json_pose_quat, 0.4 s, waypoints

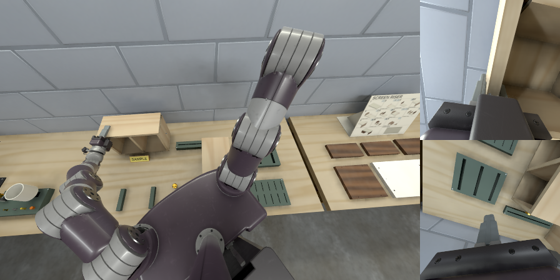R 223 -479 1098, 0 0 -100, 0 100 0, 0. L 702 184 1011, 79 -61 1, 1 0 -100, 19. Base. Head -34 60. Camera -3 -39 1680, 41 -28 -87, -57 -82 0
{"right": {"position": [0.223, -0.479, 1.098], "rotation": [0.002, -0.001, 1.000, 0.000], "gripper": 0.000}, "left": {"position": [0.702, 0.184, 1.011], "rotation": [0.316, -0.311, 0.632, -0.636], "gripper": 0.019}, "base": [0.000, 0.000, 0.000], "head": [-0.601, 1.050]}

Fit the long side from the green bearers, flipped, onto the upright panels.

{"left": {"position": [0.701, 0.183, 1.010], "rotation": [0.315, -0.313, 0.636, -0.632], "gripper": 0.000}}
